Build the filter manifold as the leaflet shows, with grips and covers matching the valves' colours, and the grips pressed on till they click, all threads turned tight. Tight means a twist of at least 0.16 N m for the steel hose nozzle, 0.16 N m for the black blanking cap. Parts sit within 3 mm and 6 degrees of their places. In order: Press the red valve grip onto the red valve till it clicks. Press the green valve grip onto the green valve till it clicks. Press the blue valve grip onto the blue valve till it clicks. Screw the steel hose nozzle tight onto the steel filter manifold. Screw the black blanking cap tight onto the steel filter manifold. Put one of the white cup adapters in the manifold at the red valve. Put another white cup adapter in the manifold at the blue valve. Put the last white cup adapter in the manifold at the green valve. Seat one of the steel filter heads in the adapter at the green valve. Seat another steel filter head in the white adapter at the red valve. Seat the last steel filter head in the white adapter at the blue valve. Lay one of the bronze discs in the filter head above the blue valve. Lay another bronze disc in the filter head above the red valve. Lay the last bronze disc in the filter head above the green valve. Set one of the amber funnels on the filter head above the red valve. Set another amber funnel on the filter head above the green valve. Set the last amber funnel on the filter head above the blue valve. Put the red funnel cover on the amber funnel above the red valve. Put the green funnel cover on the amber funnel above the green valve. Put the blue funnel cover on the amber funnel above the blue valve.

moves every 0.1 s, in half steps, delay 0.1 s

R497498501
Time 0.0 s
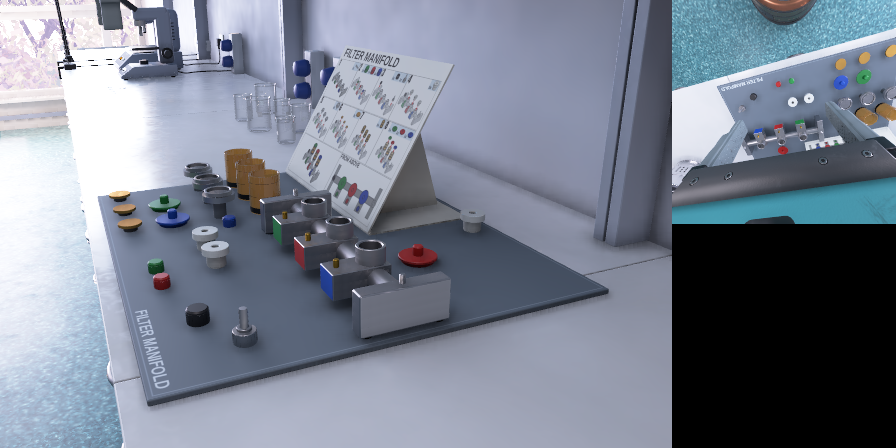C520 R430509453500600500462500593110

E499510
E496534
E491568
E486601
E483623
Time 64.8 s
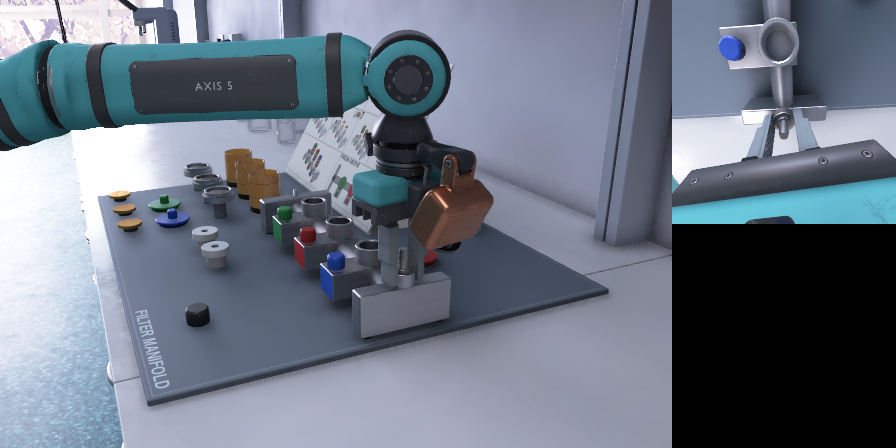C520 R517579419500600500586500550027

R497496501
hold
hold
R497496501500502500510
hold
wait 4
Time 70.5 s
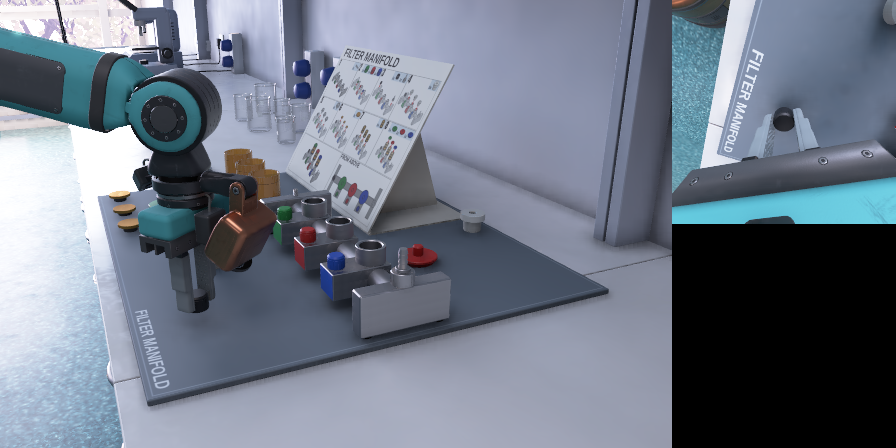C520 R455589424500600500549500587027

R512462546500492500500
R522448581500486500500
R531444608500480500500
R537446625500476500500
R540450634500474500500
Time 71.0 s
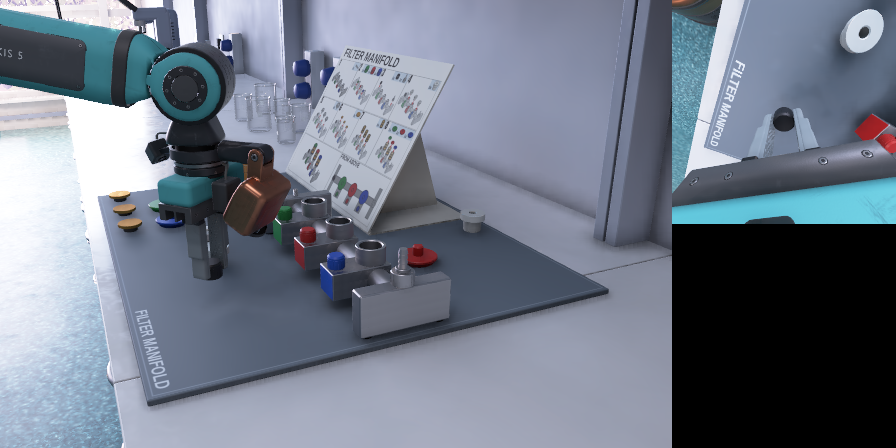C520 R460581439500600499540501592027

R541454637500474500500
R540458639502474499500
R540460641502474499500
R541464642502474499500
R542468644502474499500
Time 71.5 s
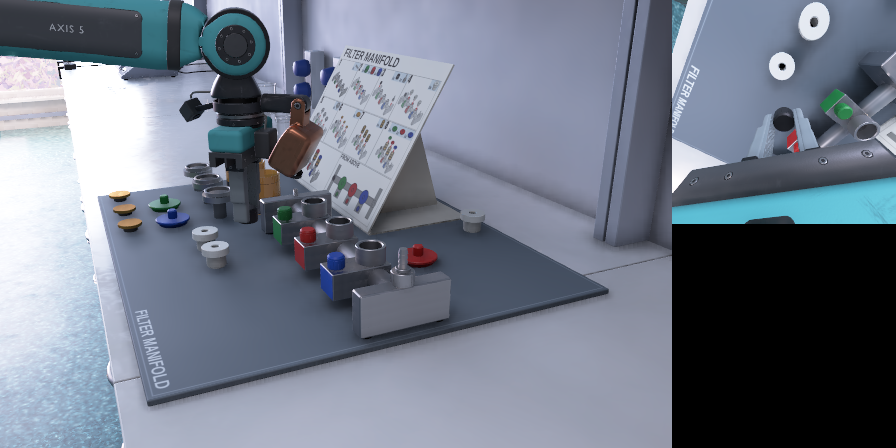C520 R469572469500600499521501598027

R543472644502474500500
R541478643502474500500
R541486641500474500500
R539500632500476500500
R535514617500478500500
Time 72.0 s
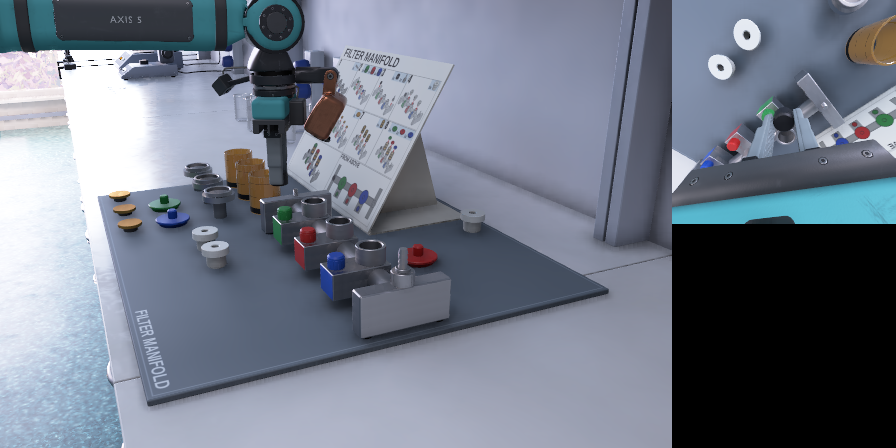C520 R477569493500600499506501600027

R523528583
R513534548
R504526520502496498500
R500514506
hold
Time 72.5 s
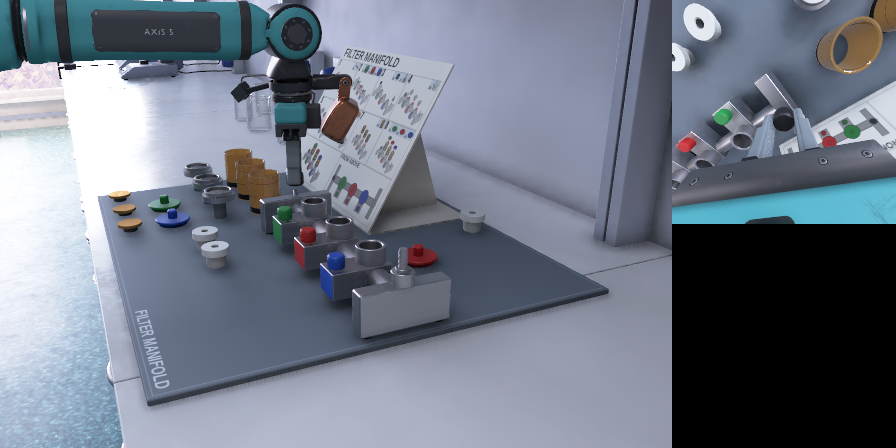C520 R480574504500600500499500600027

R498500500500500500500
hold
hold
hold
R500500498
R500504498
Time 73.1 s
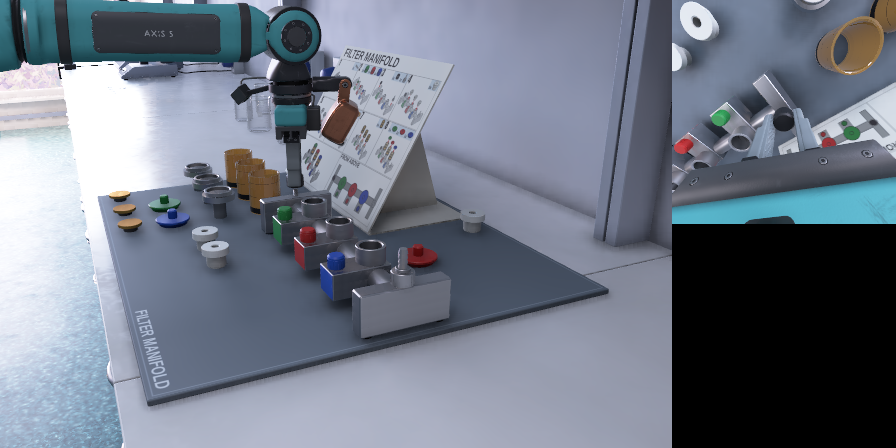C520 R480575504500600500499500600027

R500508498
R498510500
R498510500
R498510500
R498510500
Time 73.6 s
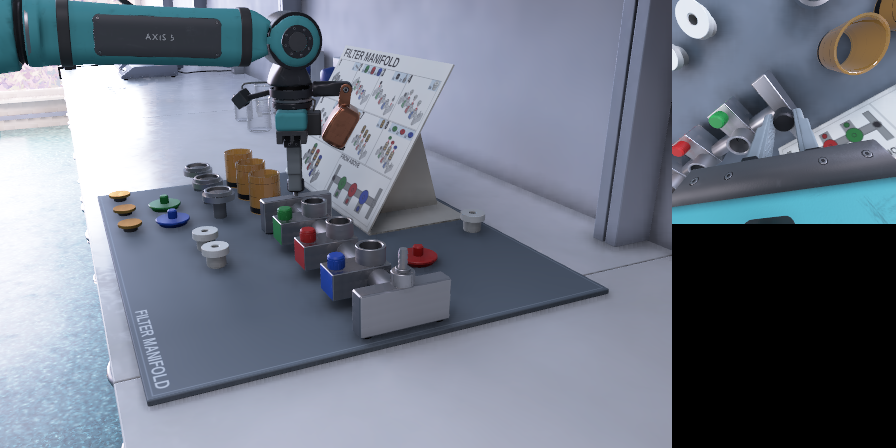C520 R481577504500600500499500600027

R498510498
hold
R498498500
hold
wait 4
R498498500500540500500
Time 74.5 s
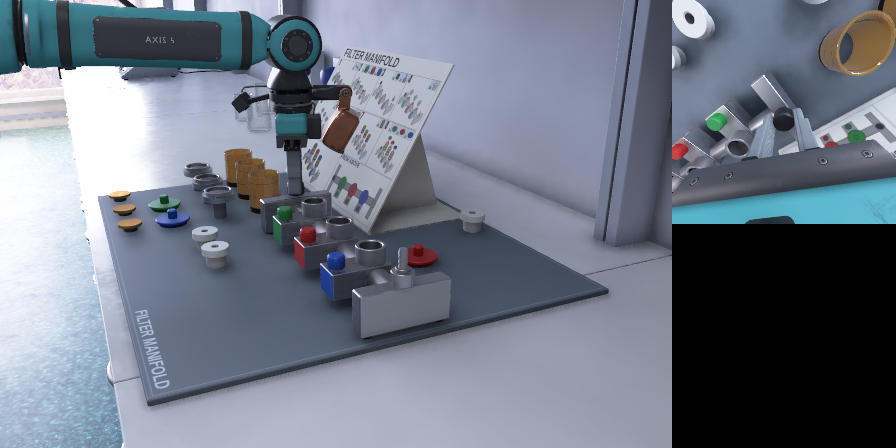C520 R480578504500600500499500600027

R498498500500582500500
R498498500500616500500
R498498500500628500500
R500498500500632500500
R500496500500634500500
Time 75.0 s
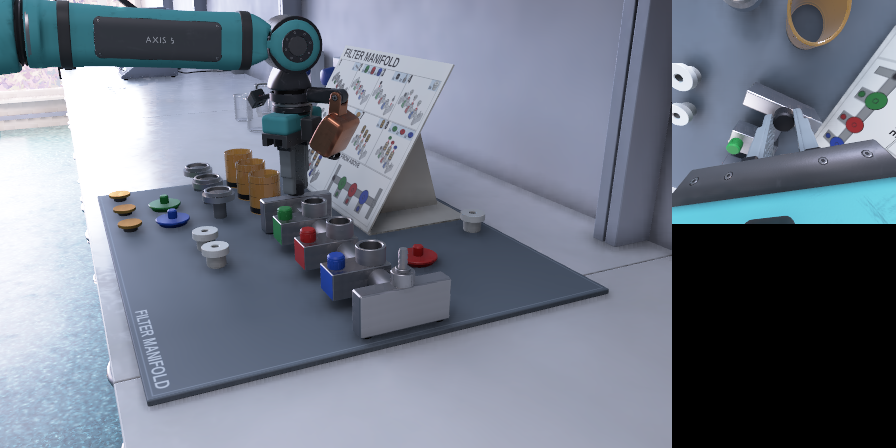C520 R480578504500600500569500572027

R499496498500634500500
R498496499501634498500
R498496499501634498500
R498496499501634498500
R498496500500634498500
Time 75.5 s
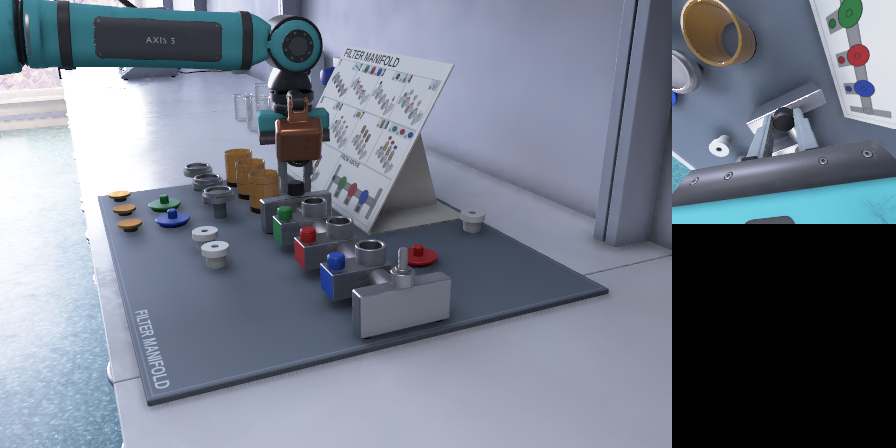C520 R480578504500600500600500498027

R498496500500634498500
R498496500500634500500
R498496501500628500500
R497496499500594500500
hold
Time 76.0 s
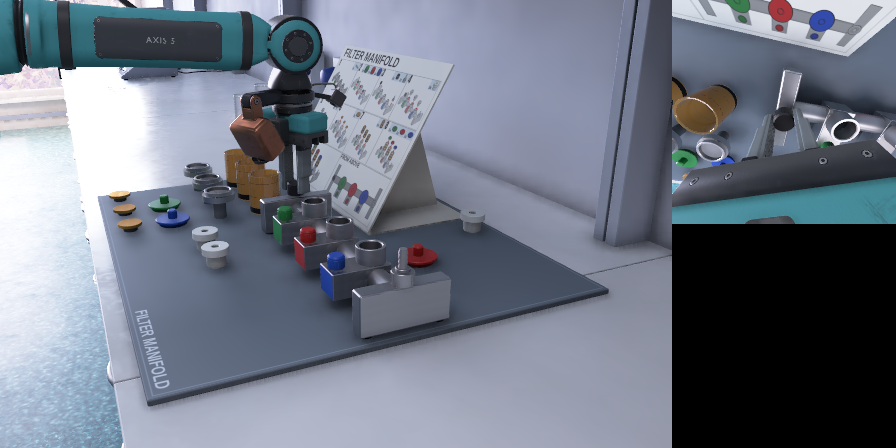C520 R481578504500600500563500423027

R498496499500522500500
hold
hold
hold
R498496499500500500510
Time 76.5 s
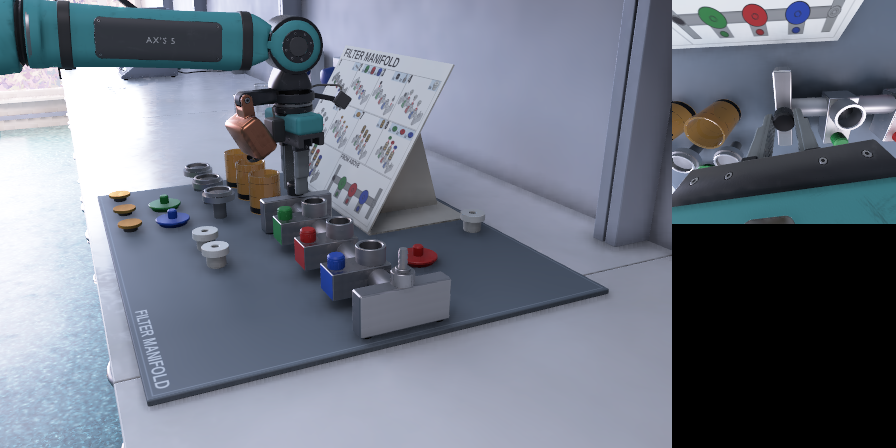C520 R481578504500600500556500417027

hold
hold
hold
R497498501500492500500
R497498501500454500500
R497498501500410500500
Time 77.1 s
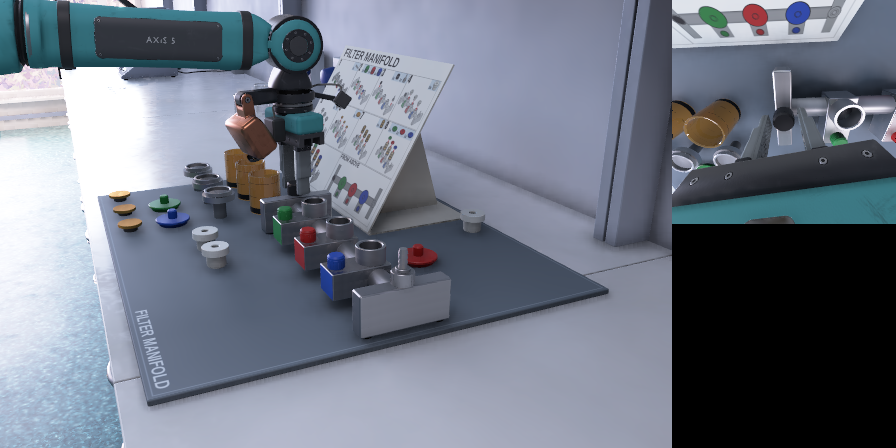C520 R480578504499600500565500424037

R498498499500374500500
R499498499500356500500
R499496498499350498500
R498496501499348498500
R498496500500348498500
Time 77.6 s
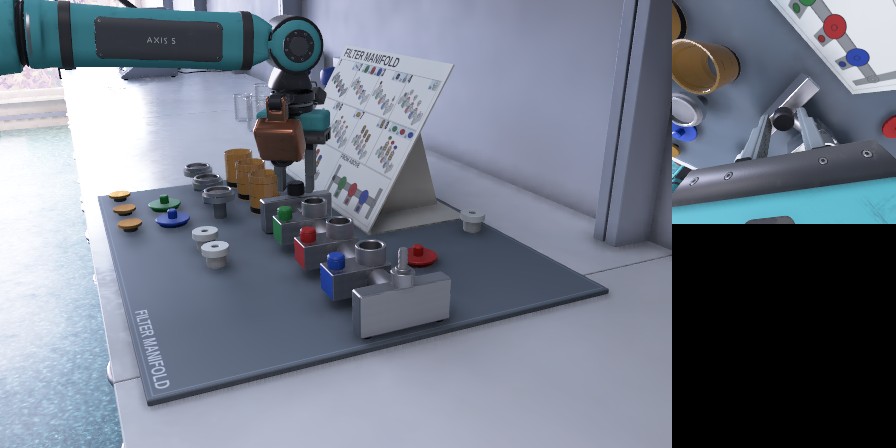C520 R481578504500600499599500510037

R498498500500348500500
R498498500500348500500
R498498499500348500500
R497498500500348500500
R497496500500348500500
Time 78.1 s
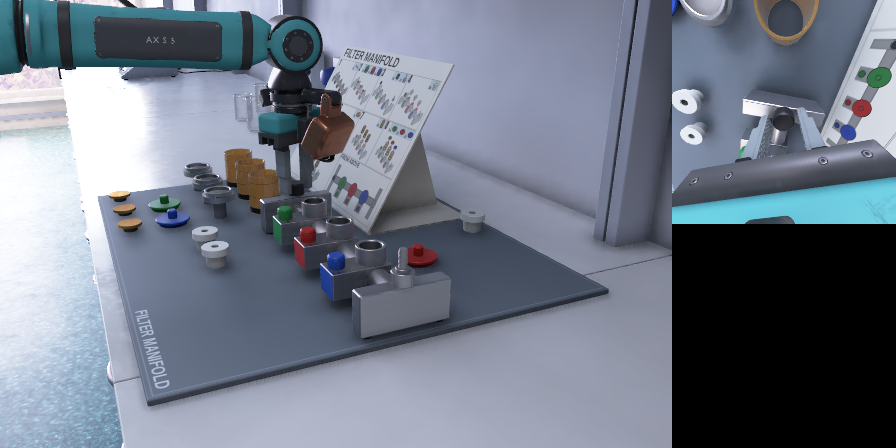C520 R481578504500600499542501591037

R497498499500348500500
R497496499500350500500
R498498498500350500500
R498496500500350500500
R498498499500348500500
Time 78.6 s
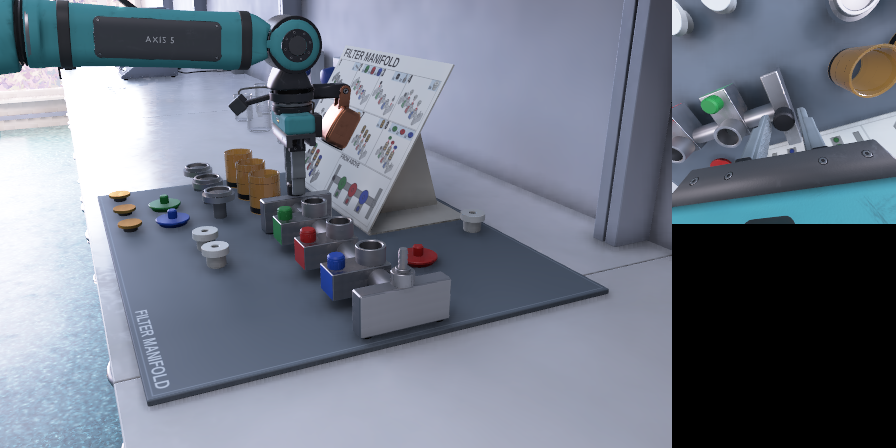C520 R480578504500600499444501583037

R498498499502348501500
R498498499502348501500
R499498498500348500500
R498496501500348500500
R498496500500348500500
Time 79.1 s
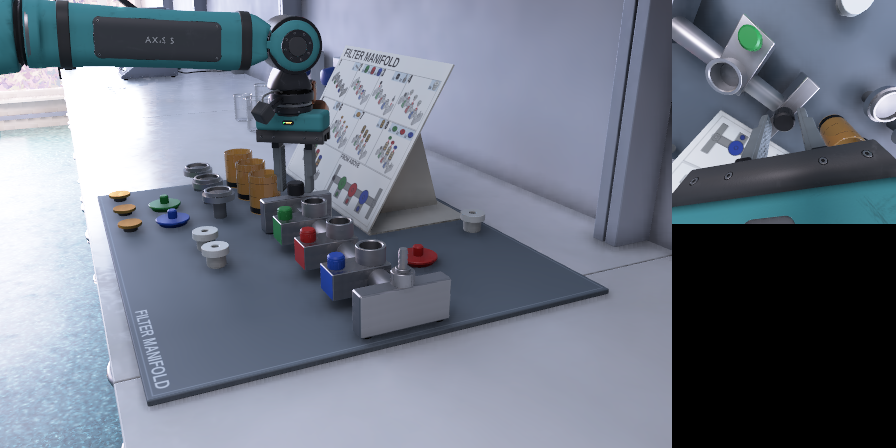C520 R481578504500600500400500504037

R498496500500348500500
R498498500500348500500
R498498499500348500500
R498498499499348502500
R499498499499348501500
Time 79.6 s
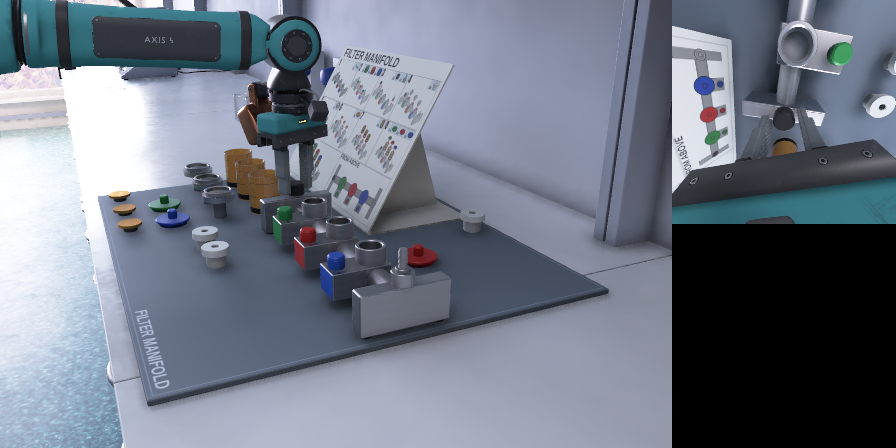C520 R480578504500600500446500416037

R500498500498356501500
R498500501500394500500
R498502500
hold
hold
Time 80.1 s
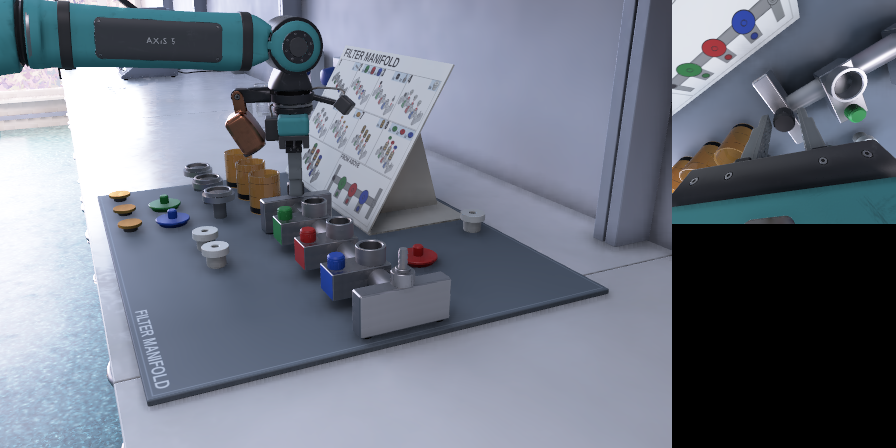C520 R481579504500600500510500400037

hold
R498498500500500500463
hold
hold
hold
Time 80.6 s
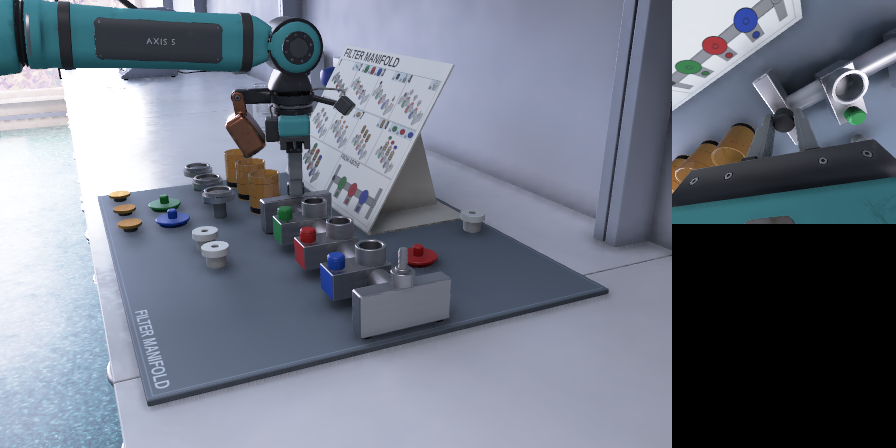C520 R481579504500600500510500401027

R498496500500508498500
R498496500500546498500
R498496500500590500500
R498496500500626500500
R498496500500644500500
R498496501500650500500
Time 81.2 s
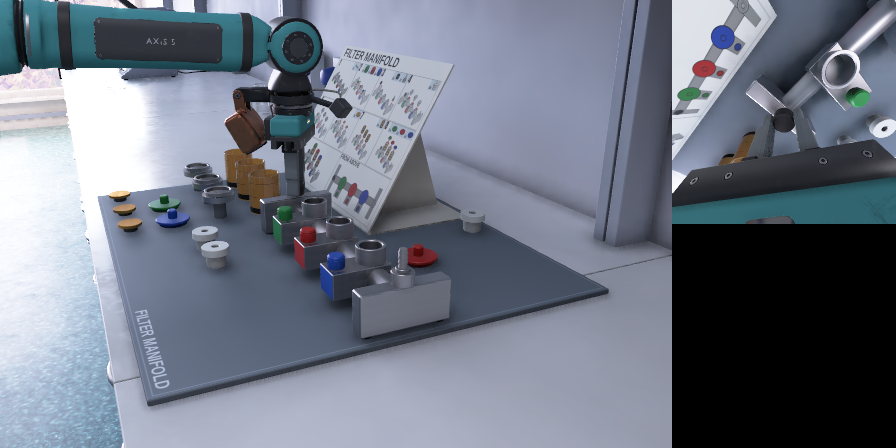C520 R481579504500600500464500407027

R498496501500652500500
R498496501500652500500
R498496499500652500500
R498496499500652500500
R498496499500652500500
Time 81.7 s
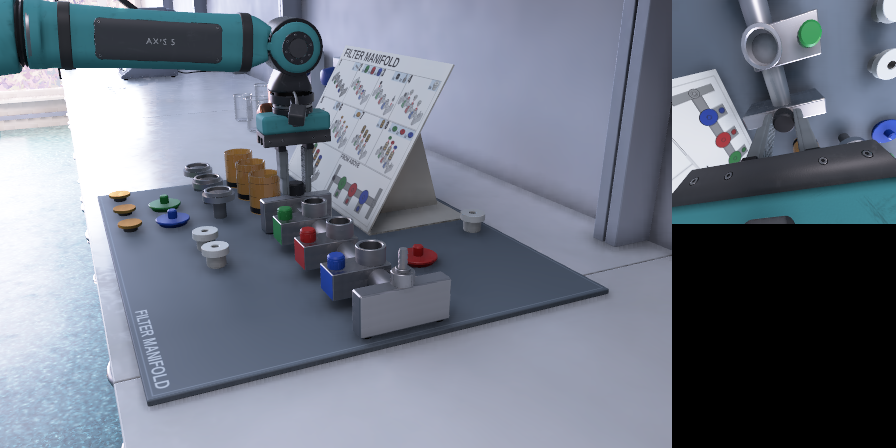C520 R481579504500600500401500483027

R498496500500652500500
R498496500500650500500
R498496501500650500500
R498496501500652500500
R500496500500652500500
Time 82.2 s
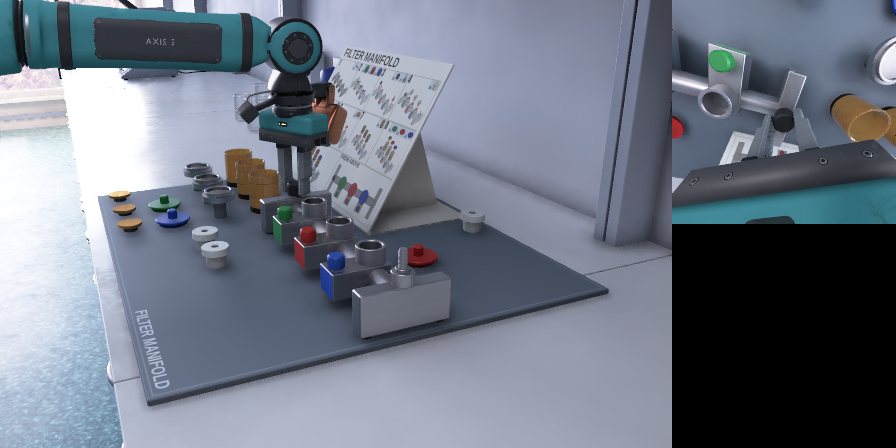C520 R480579504500600500434500576027

R500496500500652500500
R500496500500652500500
R500496500500652500500
R500496500500652500500
R500496500500652500500
